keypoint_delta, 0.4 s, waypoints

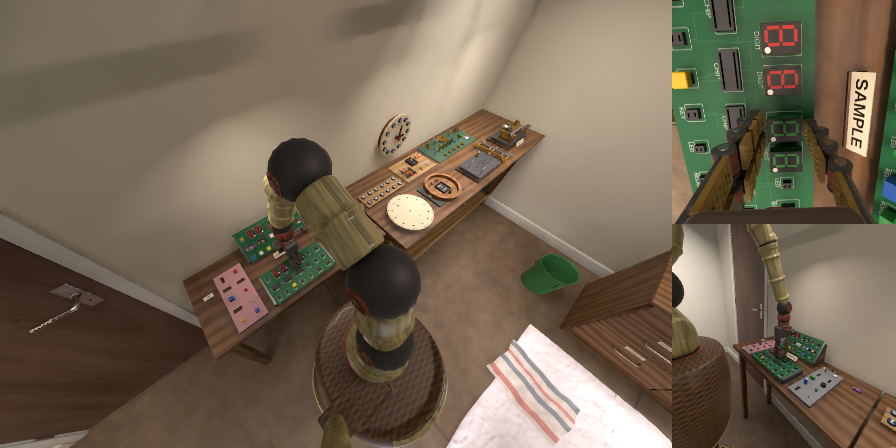R -189 898 462, 0 100 0, -63 0 78, 42. Base. Camera 959, 0 81 59, 100 0 0

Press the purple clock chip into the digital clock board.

R513482522492499510508499490 B500500500
